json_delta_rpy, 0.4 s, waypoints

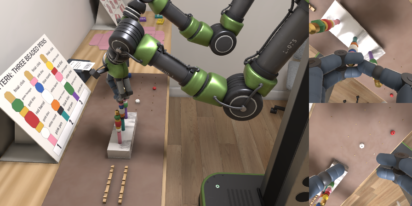R 572 -109 205, 0 0 -100, -76 -64 0, 45, tips 0 -31 129, 12 30 131, -12 30 131. L 582 119 170, 1 0 -100, 64 -77 0, 0, tips 0 5 128, 12 -5 129, -12 -4 129. Base. Camera 423 858 666, 5 -82 -57, -100 -6 0

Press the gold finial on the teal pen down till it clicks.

{"right": {"position": {"x": 0.0, "y": 0.0, "z": -0.1}, "grip": 0.36, "thumb": {"thumb_x": 0.0, "thumb_y": -0.1, "thumb_z": -0.1}, "index": {"index_x": 0.0, "index_y": 0.1, "index_z": -0.4}, "middle": {"middle_x": 0.0, "middle_y": -0.5, "middle_z": 0.2}}, "left": {"position": {"x": -0.2, "y": 0.4, "z": -11.8}, "rotation": {"roll": 0.0, "pitch": 0.5, "yaw": 0.0}, "thumb": {"thumb_x": 0.0, "thumb_y": -6.9, "thumb_z": -3.8}, "index": {"index_x": 0.0, "index_y": 5.6, "index_z": -1.5}, "middle": {"middle_x": 0.0, "middle_y": 5.5, "middle_z": -1.6}}, "base": {"forward": 0.1, "left": 0.2, "turn_left": 0.0}}
